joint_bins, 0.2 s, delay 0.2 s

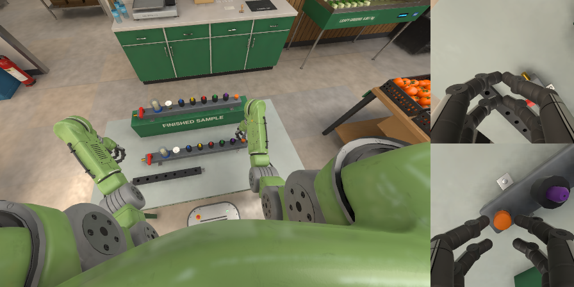R joints 9 5 19 83 128 137 63, 496 -263 890, 0 0 -100, 56 83 0, 32, tips 18 -24 147, 18 24 147, -18 22 146, -18 -22 146. L joints 30 -8 59 61 122 145 -128, 451 414 971, 0 0 -100, 76 -65 0, 0, tips 18 6 146, 18 -7 146, -18 -6 146, -18 7 146. Torso joints 805. Base. Head -10 62. Camera 97 -11 1633, 46 -8 -88, -18 -98 0

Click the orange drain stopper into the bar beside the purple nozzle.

128 127 132 128 123 134 123 41 128 132 128 128 125 128 128 124 128 128 132 128 128 128 128 128 128 128 128 0 128 128 128 128 128 128 128 128 128 128 128 128 128 128 128 128 128 128
